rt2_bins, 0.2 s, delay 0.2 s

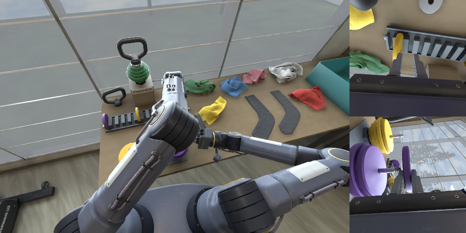R 356 -100 172, 26 97 -1, 1 1 100, 14. L 584 -106 153, 31 -9 -95, -9 99 -12, 22. Base. Camera 46 -15 756, 59 -10 -80, -16 -99 0

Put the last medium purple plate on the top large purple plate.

0 128 128 128 128 128 128 255 133 123 120 132 129 128 204 128 128 128
